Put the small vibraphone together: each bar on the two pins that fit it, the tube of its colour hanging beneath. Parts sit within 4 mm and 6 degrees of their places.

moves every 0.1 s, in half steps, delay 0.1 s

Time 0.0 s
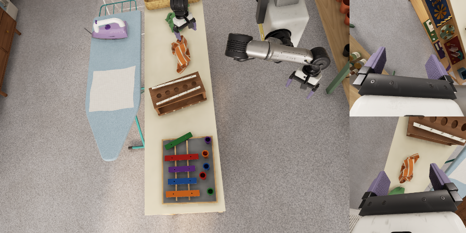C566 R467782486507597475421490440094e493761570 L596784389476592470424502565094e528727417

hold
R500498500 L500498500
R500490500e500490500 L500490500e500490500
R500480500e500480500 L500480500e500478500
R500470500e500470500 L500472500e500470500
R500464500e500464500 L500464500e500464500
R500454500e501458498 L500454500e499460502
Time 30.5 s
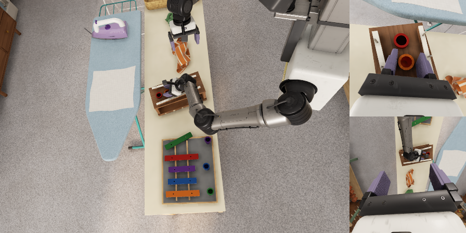C566 R472722422497597474404490472094e527701491 L427835428420560504506500600045e491778354

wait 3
L500488500
L500474500
L501464494
L506460485500498500500
L517468459500496500500e487480451
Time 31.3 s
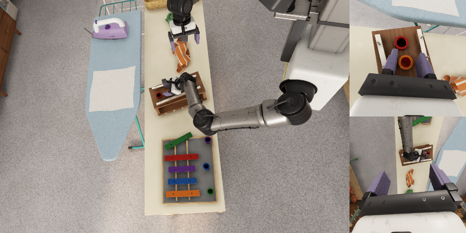C566 R472722422497597474404490472094e527701491 L428830427420560504506500600045e489775350

L528478433500496500511
L535488409500494500500
L541494399500492500500
L543498395500492500500
L543502395498492499500
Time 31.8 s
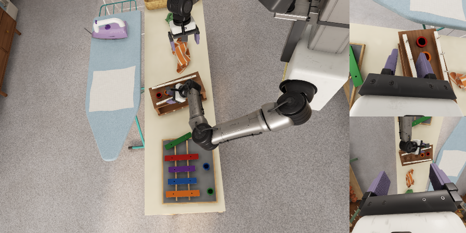C566 R472722422497597474404490472094e527701491 L437825406420560500500500600048e490772326

L543504395498492499500
L543504395500492500500
L544506393500492500500
L543506395499492502500
L543506395499492502500
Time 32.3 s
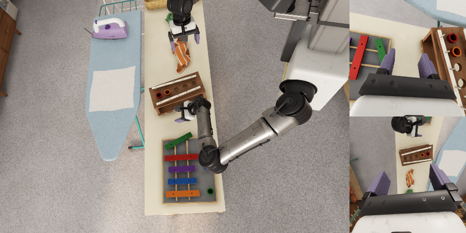C566 R472722422497597474404490472094e527701491 L449825377420560494493501600056e498769301

L543506395500492500500e544474421
L543508395500492500500e544468424
L543508395500492500500
L544510396500492500500
L543508398500492500500
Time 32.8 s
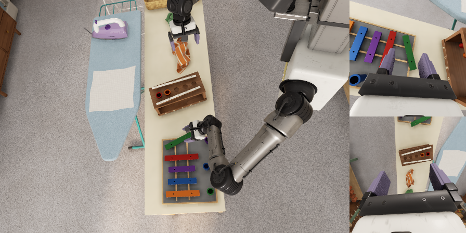C566 R472722422497597474404490472094e527701491 L460827348420559488486500599056e512761280

L542508397500492500500
L543506395500492500500
L544508396500492500500
L542508397500492500500
L541508399500492500500
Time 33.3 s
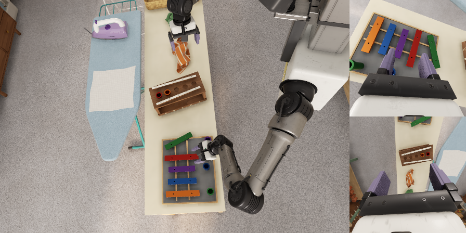C566 R472722422497597474404490472094e527701491 L472829320421559483479500598056e528750265

L542510397500492500500
L544514396498492499500
L542518400498492499500
L539522409501494498500
L533526424501494498500
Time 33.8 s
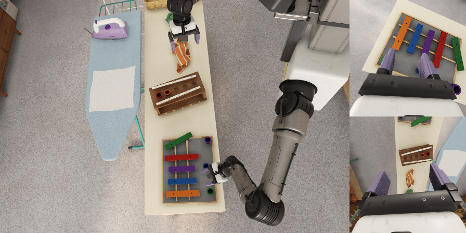C566 R472722422497597474404490472094e527701491 L484833292423560477472501596056e539739258

L520528449499496497500
L510526478500498496500
L503514495
hold
hold
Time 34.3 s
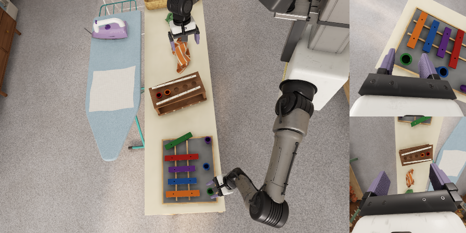C566 R472722422497597474404490472094e527701491 L488839283425562476469501595056e540739258

hold
L496510500
L489524498502500501500
L485536498
L485542498500500500470
L491534499
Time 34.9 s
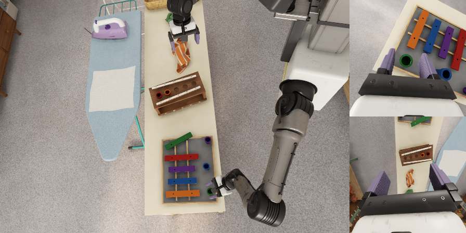C566 R472722422497597474404490472094e527701491 L485845283425561476469500595056e536745260

L497522501
hold
L500502500
hold
hold
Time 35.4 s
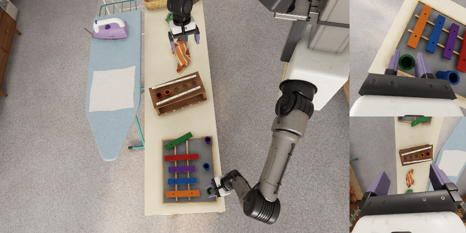C566 R472722422497597474404490472094e527701491 L485849283425562476469500595036e535747261

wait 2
L500488500
L499472502500502500500
L494454518500504500500
L488440537500508500500
L480438562500514500500
